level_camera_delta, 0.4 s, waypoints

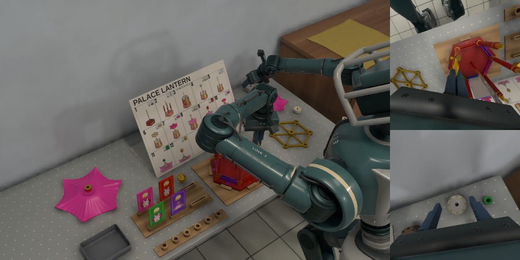R 268 1134 1532, -29 81 51, 88 1 48, 66. L 232 1034 1056, 0 100 0, -100 0 -9, 2. Base. Camera 1175, 1 68 73, 100 -2 0

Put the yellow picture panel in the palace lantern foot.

R500500500 L501504500500499500498
